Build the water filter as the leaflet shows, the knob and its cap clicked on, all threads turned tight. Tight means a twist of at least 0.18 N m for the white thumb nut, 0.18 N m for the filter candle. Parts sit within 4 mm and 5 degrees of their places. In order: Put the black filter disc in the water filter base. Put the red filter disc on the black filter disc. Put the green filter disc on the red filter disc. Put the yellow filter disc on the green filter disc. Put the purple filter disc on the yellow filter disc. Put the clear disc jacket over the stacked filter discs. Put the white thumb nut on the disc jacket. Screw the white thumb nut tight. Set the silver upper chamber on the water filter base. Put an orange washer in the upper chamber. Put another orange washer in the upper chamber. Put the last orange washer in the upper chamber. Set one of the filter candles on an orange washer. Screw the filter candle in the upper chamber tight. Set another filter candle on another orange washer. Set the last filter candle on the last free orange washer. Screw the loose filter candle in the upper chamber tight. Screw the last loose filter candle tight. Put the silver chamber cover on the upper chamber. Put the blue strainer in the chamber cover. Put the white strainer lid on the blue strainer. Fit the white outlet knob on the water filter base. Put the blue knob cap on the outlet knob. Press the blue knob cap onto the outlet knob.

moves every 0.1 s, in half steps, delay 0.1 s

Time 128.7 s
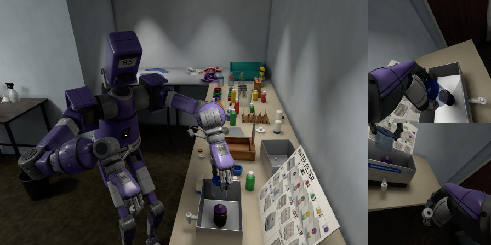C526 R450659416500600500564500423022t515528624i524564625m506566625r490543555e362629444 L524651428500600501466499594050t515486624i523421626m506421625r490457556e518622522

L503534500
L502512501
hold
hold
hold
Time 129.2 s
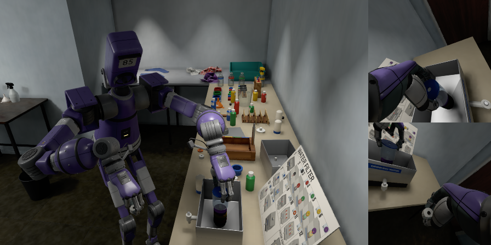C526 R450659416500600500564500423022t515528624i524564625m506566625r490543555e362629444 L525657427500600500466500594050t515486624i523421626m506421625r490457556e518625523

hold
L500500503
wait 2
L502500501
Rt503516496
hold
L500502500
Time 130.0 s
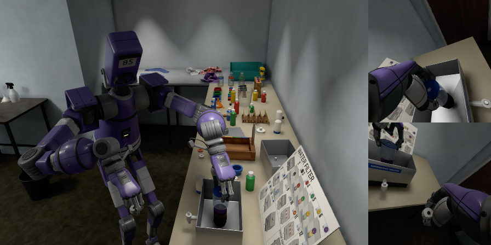C526 R450659416500600500564500423022t515528624i524564625m506566625r490543555e362629444 L525657427500600500466500594050t515486624i523421626m506421625r490457556e518625524

L498506499
L500510497
L500510497
L500510500
L500508500
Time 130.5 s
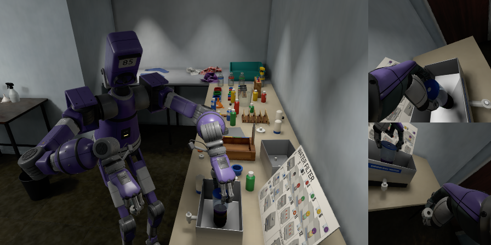C526 R450659416500600500564500423022t515528624i524564625m506566625r490543555e362629444 L525659427500600500466500594050t515486624i523421626m506421625r490457556e518626523

L500508500
L500506500
L500506500
L500506500
L500508500
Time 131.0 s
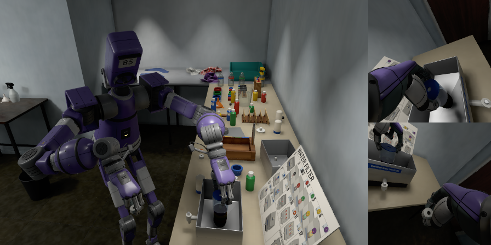C526 R450659416500600500564500423022t515528624i524564625m506566625r490543555e362629444 L525661427500600500466500594050t515486624i523421626m506421625r490457556e518627524

L500510500
L500510500
L500512500
L500512500t500482497i500510498
L500512500
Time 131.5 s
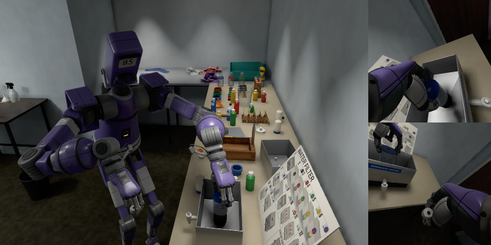C526 R450659416500600500564500423022t515528624i524564625m506566625r490543555e362629444 L525664427500600500466500594050t514486624i523421626m506421625r490457556e517629524

L500510500
L500510500
L500512500
L500512500
L500512500
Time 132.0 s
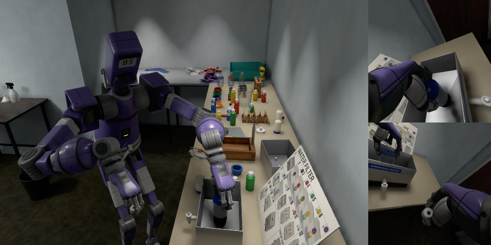C526 R450659416500600500564500423022t515528624i524564625m506566625r490543555e362629444 L525667427500600500466500594050t513486624i524421625m506421625r490457556e517630524

L500510500t502482498i499509499
L500512500
L500512500
L500512500
L500510500
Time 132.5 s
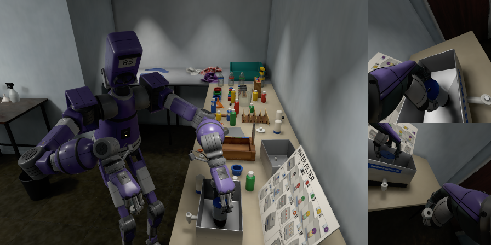C526 R450659416500600500564500423022t515528624i524564625m506566625r490543555e362629444 L525670427500600500466500594050t514486624i524421625m506421625r490457556e517632524

L500510500e502498501
L500510500
L500510500t503482497
L500512500
L500512500
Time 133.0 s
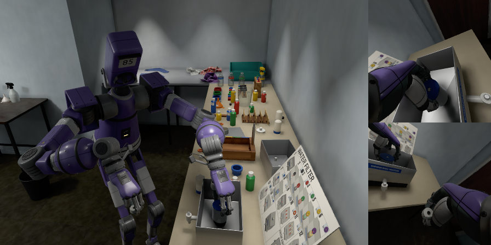C526 R450659416500600500564500423022t515528624i524564625m506566625r490543555e362629444 L525673427500600500466500594050t515486624i524421625m506421625r490457556e517632525

L500512500
L500512500
L500510500
L500508500
hold
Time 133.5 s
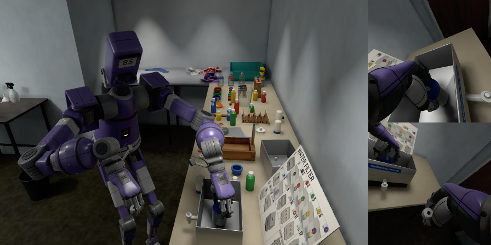C526 R450659416500600500564500423022t515528624i524564625m506566625r490543555e362629444 L525676427500600500466500594050t515486624i524421625m506421625r490457556e516634525

hold
hold
R500478500500488500500 L500502500t500491499i500505499m500504499
R500456500500478500500 Lt500500501i500501500m500501500
R500450500500476500500 Lt500501500i500499500m500499500
R500460500500480500500 L500496500t500501500i500498500m500498500
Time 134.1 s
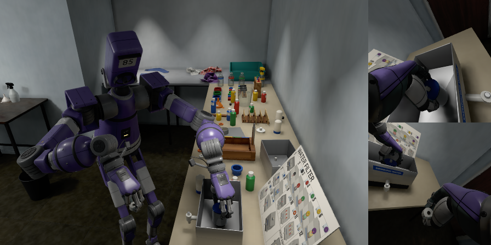C526 R450653416500600500571500430022t515528624i524564625m506566625r490543555e361627444 L525676427500600500466500594052t515488625i524421625m506421625r490457556e516634525

R500478500500488500500 L500466500t500501499i500497500m500497500
R500492500 L502428504500498500500t500502500i500497500m500497500
L512402518500494500500t500505500i500495500m500495500r500502504
L527402538500490500500t500504500r500501505
R500500500 L550438569500478500500r500501505e546476556
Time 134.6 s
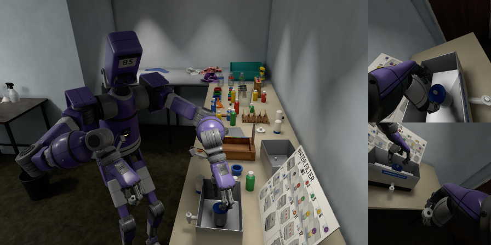C526 R450649416500600500576500436022t515528624i524564625m506566625r490543555e362625444 L527660430500600500463500593061t515491624i524416625m506415625r490458558e520626527

L567480596500468500500r500501506e555496582
L575504609502466501500r500501505e550510593
L577510610502464501500r500501504e543510596
L575512609502464501500
L574514608502466501500
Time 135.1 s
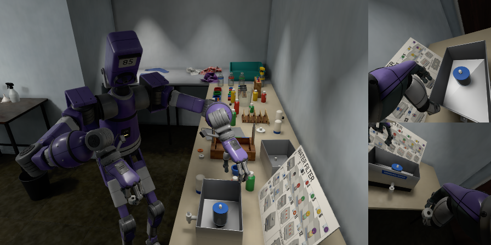C526 R450649416500600500576500436022t515528624i524564625m506566625r490543555e362626444 L545656456500600500438500578064t515493624i524414625m506414625r490459565e533627551

L575510606500466500500r500500501
L571510601500468500500
L554508579502476501500
L539506556502482501500
L521504529
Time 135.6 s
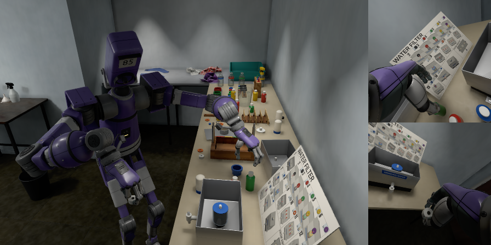C526 R450649416500600500576500436022t515528624i524564625m506566625r490543555e361626444 L562659481500600500419500559064t515493624i524414625m506414625r490460566e536628570

hold
hold
hold
hold
B500500501
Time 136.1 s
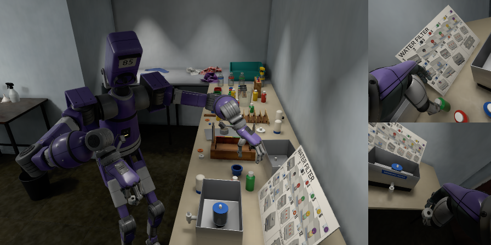C526 R450649416500600500576500435022t515528624i524564625m506566625r490543555e361626444 L563659484500600500418500557064t515493624i524414625m506414625r490460566e536628571

B503500507
B509501520
L503500500500498500500 B516502535
B522503548
B527503559
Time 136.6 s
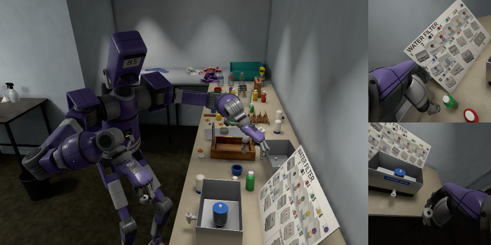C526 R467649416500600500582500443022t515528624i524564625m506566625r490543555e377626435 L574659494500600500412500548064t515493624i524414625m506414625r490460566e538628578

B531504567
B533505573
L501502498 B534505574
B532505571
B530504567
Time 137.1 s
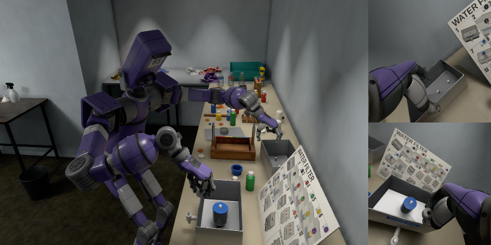C526 R516649423499600500594500466022t515528624i524564625m506566625r490543555e423626419 L598659527500600500403500523064t515493624i524414625m506414625r490460566e542628599

Ri498490496 B527504562
B522503550
B518502539
B512501526
B505500512
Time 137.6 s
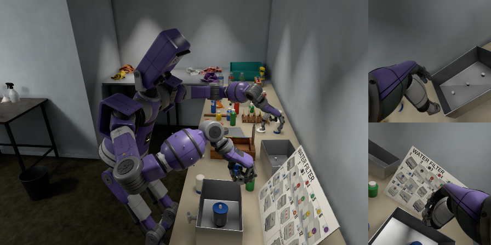C526 R546649436499600500599500483022t515528624i524564625m506565625r490543555e456626415 L609659552500600500400500506064t515493624i524414625m506414625r490460566e541628613

hold
hold
R498500499501500498500
hold
hold
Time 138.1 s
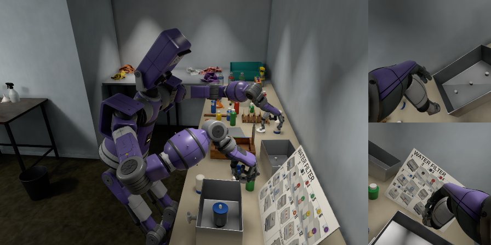C526 R546649436500600500599500484022t515528624i524564625m506565625r490543555e456626415 L609659553500600500400500506064t515493624i524414625m506414625r490460566e540628614

hold
hold
R466512486
R431526474
R403538464500502500500
R402544463
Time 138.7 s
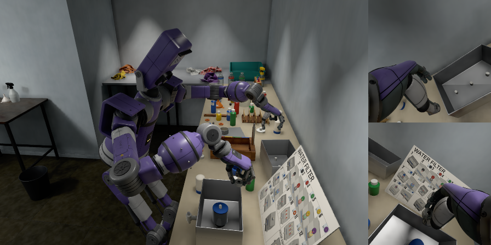C526 R537652432501600500599499484022t515528624i524564625m506565625r490543555e441626412 L609659552500600500400500506064t515493624i524414625m506414625r490460566e541628614

R431554474
R468556490
R492538497
hold
hold
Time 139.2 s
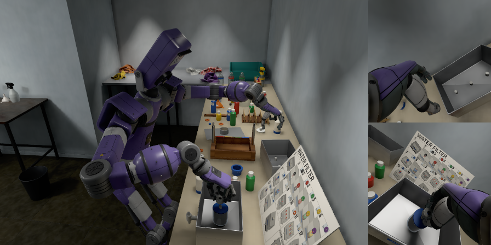C526 R524664428500600500599500483022t515528624i524564625m506565625r490543555e428625412 L609659553500600500400500505064t515493624i524414625m506414625r490459566e541628614

hold
R500502500
R500506500t501516495i498490497
R500510500
R498510499
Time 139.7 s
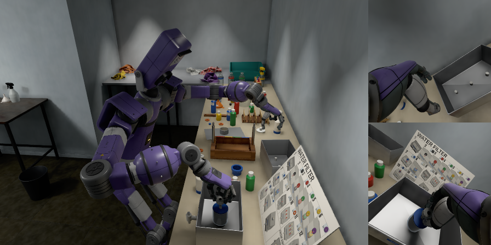C526 R524665428500600500599500483022t515528624i524564625m506565625r490543555e428625412 L609659553500600500400500505064t515493624i524414625m506414625r490459566e541628614

R500510497
R501508498
R500508500
R500508500
R500506500
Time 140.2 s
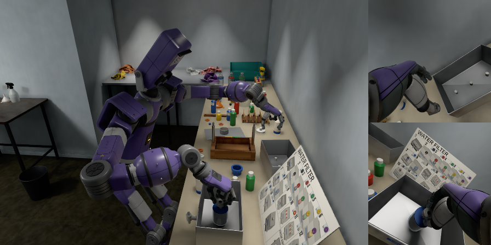C526 R524667427500600500599500483022t515528624i524564625m506566625r490543555e428626412 L609659553500600500400500505064t515493624i524414625m506414625r490459566e541628614

R500506500
R500508500
R500512500
R500510500
hold
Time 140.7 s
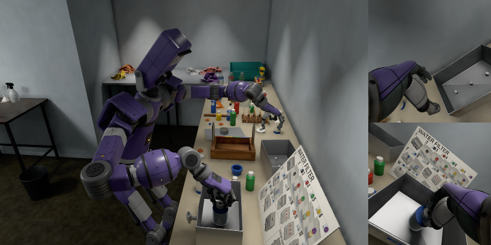C526 R524669427500600500599500483022t515528624i524564625m506566625r490543555e428626412 L609659553500600500400500505064t515493624i524414625m506414625r490459566e541628614

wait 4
R497500500
hold
hold
R500500500499546502500t502516495m500492497
R500502500499592502500t502517495i498488496
R501502498500614500500
